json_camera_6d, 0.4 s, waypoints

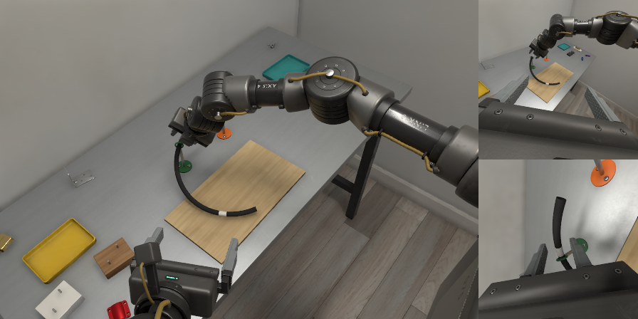R -153 -63 1097, -39 19 90, 84 47 26, 44. L -69 128 623, 18 -44 88, 98 12 -14, 110. Camera 1688, -4 -65 -76
{"right": {"position": [-0.153, -0.063, 1.097], "rotation": [0.380, -0.860, 0.340, 0.841, 0.475, 0.261], "gripper": 0.044}, "left": {"position": [-0.069, 0.128, 0.623], "rotation": [0.041, -0.892, -0.450, 0.983, 0.118, -0.144], "gripper": 0.110}}

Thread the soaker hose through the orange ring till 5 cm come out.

{"right": {"position": [-0.152, -0.063, 1.097], "rotation": [0.378, -0.861, 0.340, 0.841, 0.473, 0.263], "gripper": 0.004}, "left": {"position": [-0.068, 0.128, 0.623], "rotation": [0.041, -0.892, -0.450, 0.983, 0.118, -0.144], "gripper": 0.110}}
